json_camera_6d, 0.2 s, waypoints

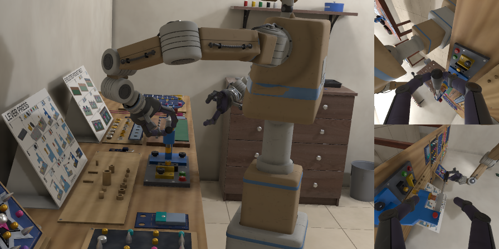R 72 -44 1664, -56 37 -74, 7 -87 -49, 71, tips 0 -44 146, 0 44 147. L -56 11 1406, 54 44 72, -74 66 15, 19, tips 0 18 145, 0 -17 146. Base. Camera 562, 5 -97 -24
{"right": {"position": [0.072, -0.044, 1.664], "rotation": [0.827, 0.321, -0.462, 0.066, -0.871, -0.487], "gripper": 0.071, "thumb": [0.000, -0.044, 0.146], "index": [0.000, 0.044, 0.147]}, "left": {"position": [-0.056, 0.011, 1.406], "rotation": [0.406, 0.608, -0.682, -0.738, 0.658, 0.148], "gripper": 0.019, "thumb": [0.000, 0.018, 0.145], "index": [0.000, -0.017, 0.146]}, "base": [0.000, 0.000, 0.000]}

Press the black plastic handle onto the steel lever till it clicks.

{"right": {"position": [0.072, -0.044, 1.664], "rotation": [0.826, 0.321, -0.463, 0.065, -0.870, -0.488], "gripper": 0.071, "thumb": [0.000, -0.044, 0.146], "index": [0.000, 0.043, 0.147]}, "left": {"position": [-0.057, 0.011, 1.406], "rotation": [0.407, 0.605, -0.684, -0.737, 0.660, 0.145], "gripper": 0.004, "thumb": [0.000, 0.009, 0.142], "index": [0.000, -0.003, 0.141]}, "base": [0.000, 0.000, 0.000]}
